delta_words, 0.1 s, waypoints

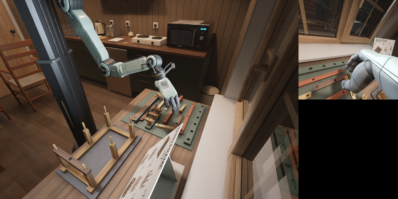R 125 483 630, 23 97 7, 27 0 -96, 39, tips 19 27 148, 31 85 150, 9 85 149, -14 48 80. Base. Camera 594, -1 57 82, 100 2 0

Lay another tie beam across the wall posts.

R right 27 down 35 away 20 cw 1t500500500i500500500r500500499 B500500500
